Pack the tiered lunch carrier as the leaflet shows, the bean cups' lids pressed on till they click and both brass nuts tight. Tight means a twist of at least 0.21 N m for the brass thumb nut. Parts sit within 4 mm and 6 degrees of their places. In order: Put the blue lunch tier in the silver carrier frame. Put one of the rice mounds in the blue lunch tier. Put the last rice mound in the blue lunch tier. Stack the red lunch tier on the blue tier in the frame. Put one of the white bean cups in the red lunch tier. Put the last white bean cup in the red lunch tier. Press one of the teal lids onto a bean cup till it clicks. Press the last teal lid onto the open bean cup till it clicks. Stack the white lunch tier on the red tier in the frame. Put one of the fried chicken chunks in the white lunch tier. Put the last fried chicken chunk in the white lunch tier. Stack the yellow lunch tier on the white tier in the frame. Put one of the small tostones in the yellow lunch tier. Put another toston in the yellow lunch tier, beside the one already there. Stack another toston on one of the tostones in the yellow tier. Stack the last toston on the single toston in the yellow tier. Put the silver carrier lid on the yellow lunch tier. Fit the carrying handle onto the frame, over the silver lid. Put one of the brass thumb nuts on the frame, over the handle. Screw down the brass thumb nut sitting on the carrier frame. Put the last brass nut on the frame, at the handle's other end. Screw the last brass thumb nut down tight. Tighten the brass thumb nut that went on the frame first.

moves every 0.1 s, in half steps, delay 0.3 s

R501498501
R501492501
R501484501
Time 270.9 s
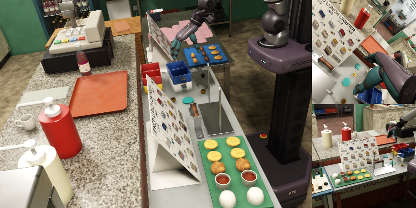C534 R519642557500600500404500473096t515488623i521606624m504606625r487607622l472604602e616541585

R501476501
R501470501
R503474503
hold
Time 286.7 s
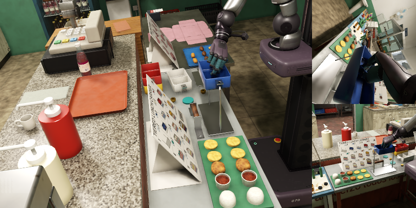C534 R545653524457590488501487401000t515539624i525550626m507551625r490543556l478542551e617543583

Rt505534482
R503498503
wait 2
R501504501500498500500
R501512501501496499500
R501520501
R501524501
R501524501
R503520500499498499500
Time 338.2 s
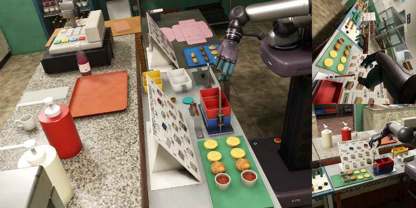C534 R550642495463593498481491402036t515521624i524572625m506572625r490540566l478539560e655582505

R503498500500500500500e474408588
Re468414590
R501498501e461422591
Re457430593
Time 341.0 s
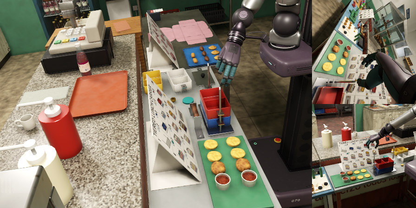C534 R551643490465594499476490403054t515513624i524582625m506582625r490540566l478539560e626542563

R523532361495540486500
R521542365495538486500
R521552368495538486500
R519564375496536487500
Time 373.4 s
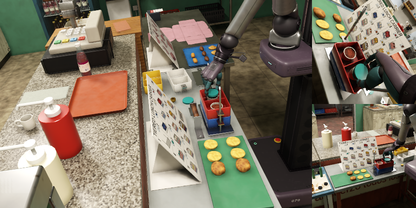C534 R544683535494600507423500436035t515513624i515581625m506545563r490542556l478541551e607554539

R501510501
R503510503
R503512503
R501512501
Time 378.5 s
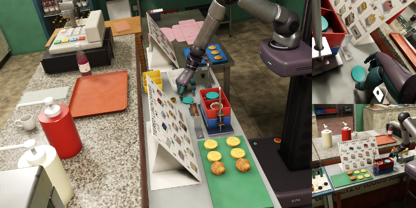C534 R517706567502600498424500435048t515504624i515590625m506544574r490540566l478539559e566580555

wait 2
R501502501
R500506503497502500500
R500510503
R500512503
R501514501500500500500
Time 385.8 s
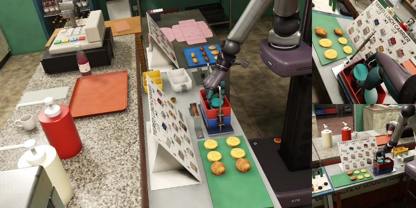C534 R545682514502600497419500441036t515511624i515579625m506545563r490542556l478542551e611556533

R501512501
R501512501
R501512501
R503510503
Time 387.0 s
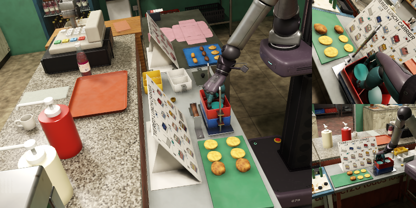C534 R545688514502600497419500441036t515511624i515579625m506545563r490542556l478542551e609561527

Rt500499500i500501500r500499500
R503498503t500498500i500503500r500499500
R503486503t500496500i500504500
R500466503t500495500i500507500m500499504r500499502l500499501
R501436504t500498500i500505500m500498507r500499504l500499503
R501408507500498500500m500498508l500499503
R499388511500496503500t500501500m500500506r500499506l501499506
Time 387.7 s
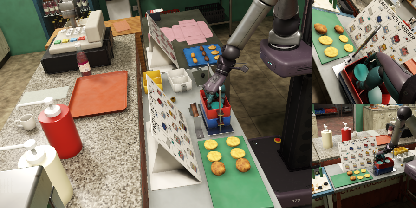C534 R545687514502600497419500441042t515507624i515583625m506545563r490542556l478542551e609560528

R495378518500494503500t500501500m500501504l501499505
R489374529501490504500r500500504e561446609
R482374543503486506500m500500502r500500502e567458593
R478382565505480509500r500500502l500500501e561470580
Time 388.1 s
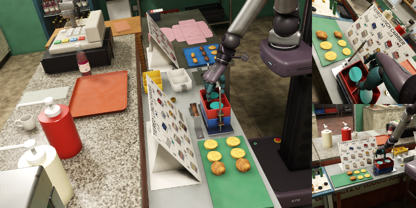C534 R545673515502600497420500440044t515506624i515587625m506543572r490540563l478540556e613551541

R474394582507476510500
R468414602505468512500
R463434617506464513500
R458458627506460516500
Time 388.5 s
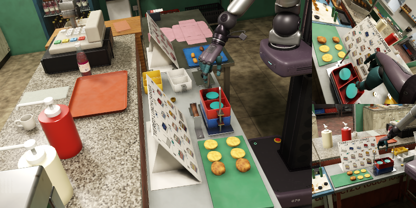C534 R542653522498600498425497434044t515506624i515587625m506544574r490540566l479540559e623543558

R455478632506456516500
R453494633506456516500
R452504635506456516500e412520474
R453510633508456517500e398528479
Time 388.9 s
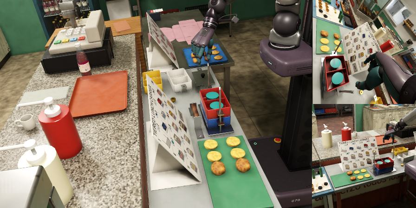C534 R536643540491600500440494420044t515506624i515587625m506544574r490540566l478540559e626541566

R455516635506456519500
R455524635506456519500
R456532634505456517500
R456542631506456516500
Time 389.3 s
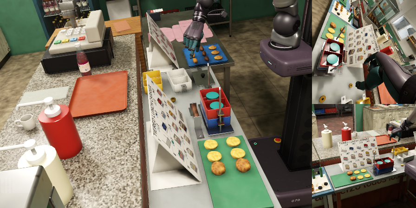C534 R527643561482598500462493408044t515506624i515587625m506543574r490540566l478540559e614544563

R458552627506458516500e377566546
R460564620506460516500e382574555
R463576614505462514500e391580561
R466590603504466513500e399584567
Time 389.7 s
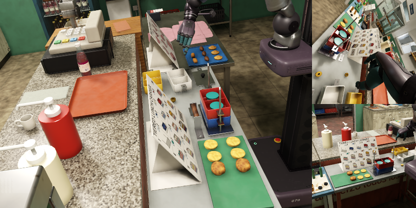C534 R519648582473596498486494401044t515506624i515587625m506543574r490540566l478540559e595551566

R470602592505470512500e409588566
R476608575504476510500e423586561
R483608559504482507500e438580556
R489608545503486506500e464558583
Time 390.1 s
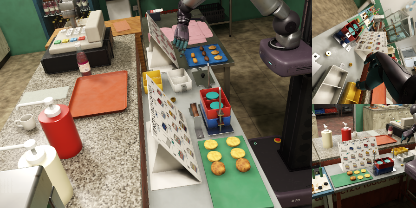C534 R513661600466594494508496400044t515506624i515587625m506543574r490540566l478540559e576563575

R493610531501490504500e490540609
R495604521501494504500e505532619
R496584514e509530600
R497560505e506524570
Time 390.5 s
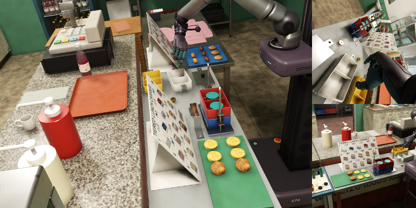C534 R509679609464593492518499402044t515506624i515587625m506543574r490540566l478540559e565576585

R500534500
R501516499
hold
hold
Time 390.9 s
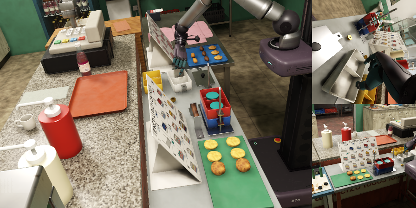C534 R508692612462592491520499402044t515506624i515587625m506543574r490540566l478540559e566581602

hold
hold
hold
hold
R503498497
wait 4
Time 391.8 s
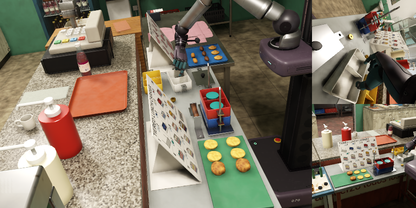C534 R508694612462592492520499402044t515506624i515587625m506543574r490540566l478540559e566582604

Rt500499500i501501500m500500501
Rt500495501i503507501m499502516
Rt500488500i505512500m498514536
Rt500484499i506512500m499545546
Rt500487498i506512498m501558532
Rm502540514
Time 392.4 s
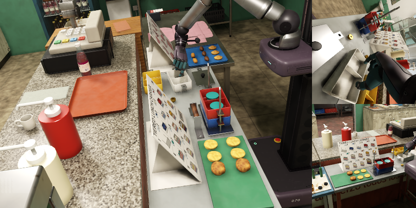C534 R508694611462592492520499402047t515505625i516590626m506543579r490540566l478540559e566582604

Ri502503499m501523501
hold
Rt500502501i500498501m500499499
R503502500t500511501i500487501m500489500
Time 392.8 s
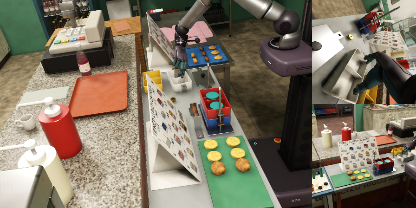C534 R508694611462592492520499402096t515488623i523605624m506597626r490540566l478540559e566582604

R503506500t500511501i500486501m500488500
R501516499500498500500t500513501i500489500m500488500e501510516
R500524500501498501500i500490500m500488500e503514527
R500534500i500489500m500488500e502520536
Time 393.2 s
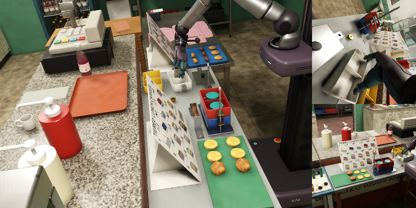C534 R508694611462592492520499402095t515490624i523601626m506599625r490540566l478540559e566582604

R500538500501498501500t500503498i500490500m500488500e502524536
R501538499t500508499i500489500m500488500e500526533
R501534499t500510500i500488500m500488500e499524528
R501528499t500511500i500487500m500489500
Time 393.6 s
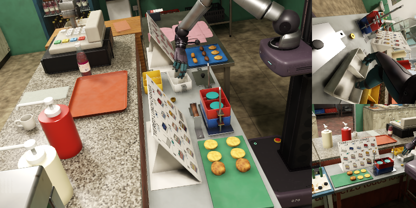C534 R508697611462592492521500402065t515504625i523584626m506584625r490540566l478540559e566584607

R501524499t500511500i500494500m500495500
R503520500t500511500i500496500m500497500
R501514499t500504500i500496500m500496500
R501510499t500504500i500493500m500495500e501510510
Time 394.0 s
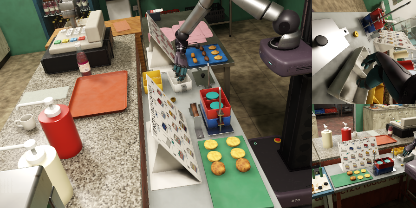C534 R508703611462592492522500402040t515514625i523570626m506569626r490540566l478540559e566587612

R501506499t500505500i500493500m500495500
Rt500506500i500493500m500495500
R504500502t500506500i500493500m500495500
Rt500506500i500493500m500494500
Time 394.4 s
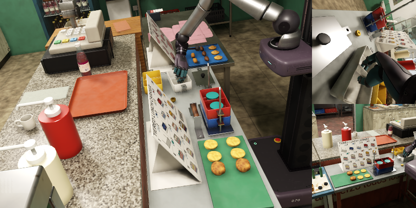C534 R508706611462592492522500402026t515522625i523563626m506563626r490540566l478540559e566589613

R503500500t500506500i500493499m500494500
Rt500506500i500497499m500494500
Rt500506500i500498499
R503498500t500506500
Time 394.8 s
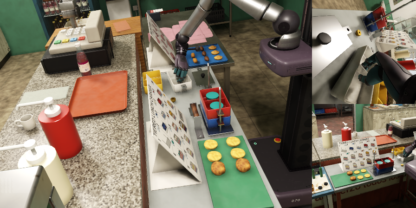C534 R508707611462592492522500402011t515530625i524555626m506557626r490540566l478540559e566590614

Rt500506500
Rt501509497i499495498m500495497r500500499
Rt502522490i497488495m499488493r500500497l501500498
Rt504532483i495483492m498483489
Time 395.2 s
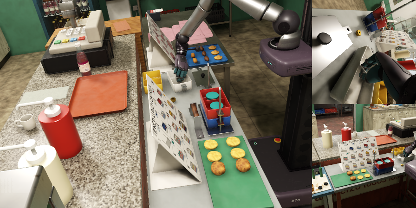C534 R508707611462592492522500402001t515536625i524552626m506552626r490540566l478540559e566590614

Rt504533483i495483492m499483490r500500497l501500497
Rr500500497
Rr500500497l500500498
Rt504533483r500500497l500500498
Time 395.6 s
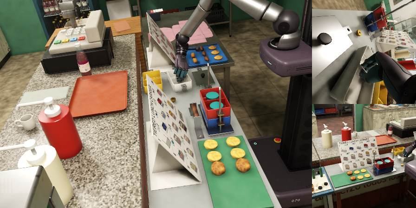C534 R508707612462592492522500402000t516538624i526550625m506550625r490540564l479540557e566590614

R501496499r500500497l500500498
hold
Rr500501498l500501498
hold
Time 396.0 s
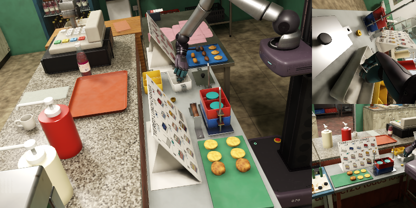C534 R509707612462592492522500402000t515539624i524551625m506550625r490540560l479540555e566590614

hold
R501482499i495483492r499501499l500501498
R501462499
R503428497
R506400495r500501499
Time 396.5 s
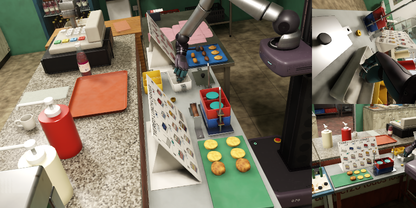C534 R508707611462592492522500402000t515539624i524551625m506550625r490541558l479541552e566590614

R506374489
R509358484
R513354475e553410455
R517354466497502500500e558412451
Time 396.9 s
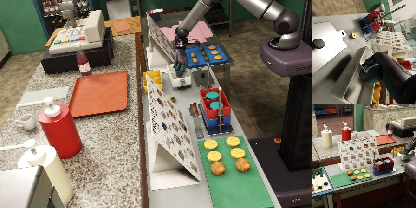C534 R509696611462592492522500402000t515539624i523551625m506550625r490542557l478542551e569583612

R521358454e562416447
R526362445
R530368432499502499500
R535376423499502499500
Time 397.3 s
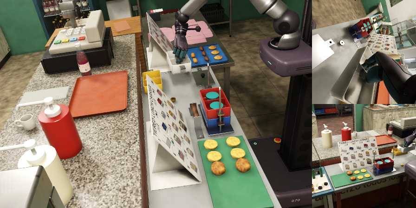C534 R510673607462592492521500402000t515539624i523551625m505550625r490542556l478542551e578569606

R540386410497504500500
R543396402497504500500
R548408392497504500500
R551420384497504500500
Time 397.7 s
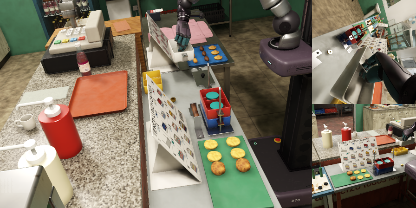C534 R515652596462592491520499402000t515539624i523551625m505550625r490542556l478542551e590556597

R555434378497504500500
R559444374496506498500
R561454370
R561464367496506498500
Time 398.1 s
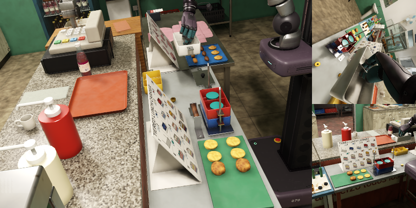C534 R522638579461592491517498402000t515539624i523551625m506550625r490542556l478542551e604546588

R561472367
R561480367497506500500
R562490366496506501500
R561502367
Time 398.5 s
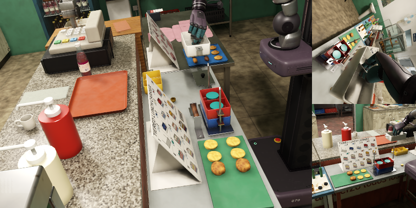C534 R531631558462592491514496401000t515539624i523551625m505550625r490542556l478542551e619542581

R557534381496504498500
R548566401496504498500
R533596435
R519612464t503532483i495482490m499485491r500501499
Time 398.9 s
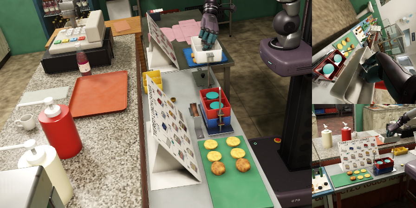C534 R541630536462592491511495401000t515539624i523551625m505550625r490542556l478542551e630540577

R509600489
R504576499
R503542503
hold
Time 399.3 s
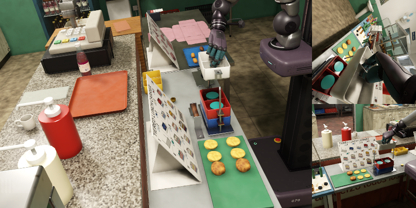C534 R545645525462592490510493401000t515539624i524550625m506550625r490543556l478542551e625541577

hold
hold
hold
hold
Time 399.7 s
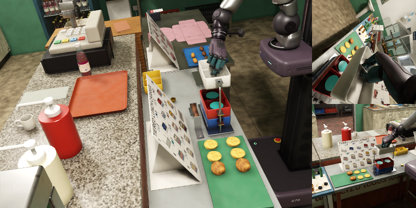C534 R545652524462592490510493401000t515539624i524550625m506550625r490543556l478542551e617542577

hold
R503498503
R504498504
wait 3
R501506501501498501500
R500514500503496503500
R499524499
R501526499501496501500
R503526500
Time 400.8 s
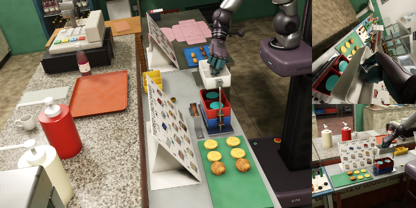C534 R546653525462592490510493401000t515539624i524550625m506550625r490543556l478542551e616542577

R501524501
hold
hold
hold
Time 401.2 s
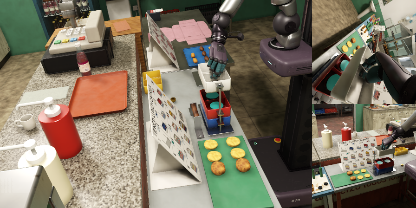C534 R545657524461592490512495401000t515539624i524550625m506550625r490543556l478542551e612543577

R504498502
hold
hold
R503512503
R503530503
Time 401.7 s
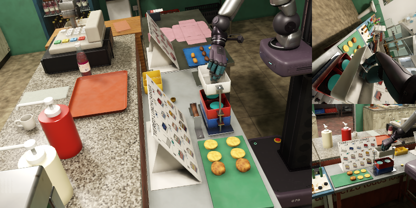C534 R545659524461592490512495401000t515539624i524550625m506550625r490543556l478542551e610544577

R503556503e445520499
R501572501i495483492
R503564500
R504546502
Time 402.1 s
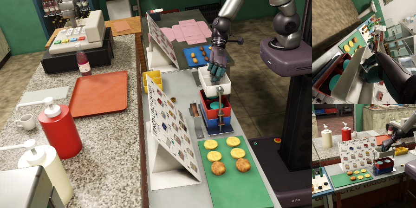C534 R545662524461592490512494401000t515539624i524550625m506550625r490543556l478542551e608544577

R508536503501498499500e459522523
R514536504502498496500e448534571
R507526502500500497500e442550627
R506518500e442566654
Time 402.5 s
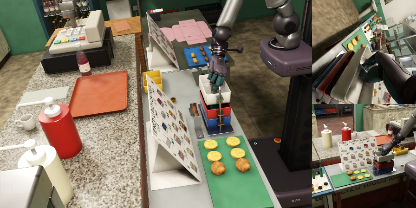C534 R545672524461592490512495401000t515539624i524551625m506550625r490543556l478542551e598548578

R503510500497500503500e449578656
R501504501e462570623
R500504503e474552582
R500504503e483534547
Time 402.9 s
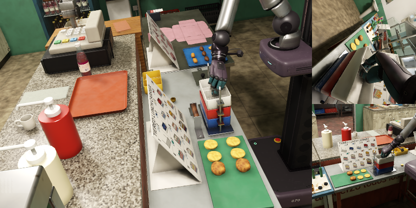C534 R546677524463593491513495401000t515539624i523551625m506550625r490543556l478542551e589555593

R501506504e489524529
Re492516518
R501506504e494512511
Re495508507
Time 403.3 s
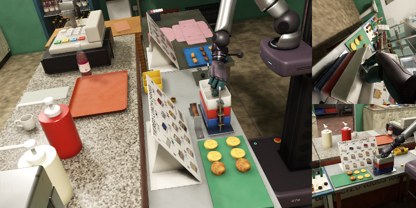C534 R546678524462592490513494401000t515539624i523551625m506550625r490543556l478542551e584564608

Re496508504
Re497506503
Re497506503
Re496506504
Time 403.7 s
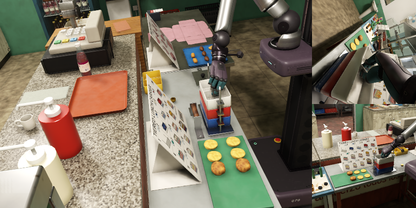C534 R546678524462592489513494401000t515539624i523551625m506551625r490543556l478542551e584565610

Re496506504
Re496506504
R501504504e497504503
R501500504e501498499
R501496504t505531484i495482491e506494495
R501492504e509490492
R503492503500500503500e506496500
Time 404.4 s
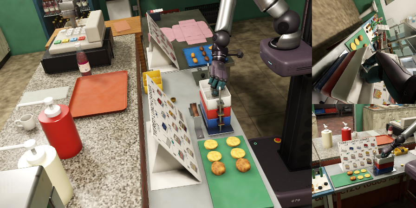C534 R546678524462592489513494401000t515539624i523551625m506551625r490543556l478542551e584565610

R503494503500500506500e497514524
R503500500500500508500e488538546
R503508500
R503510500500500506500
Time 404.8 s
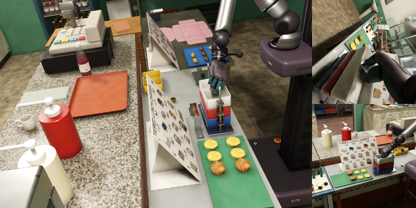C534 R546677525462592490513494401000t516539624i524551625m506551625r490543556l478542551e585564609

R503510500
R503508503e489528523
R501510504e491518514
R500510506e494512508
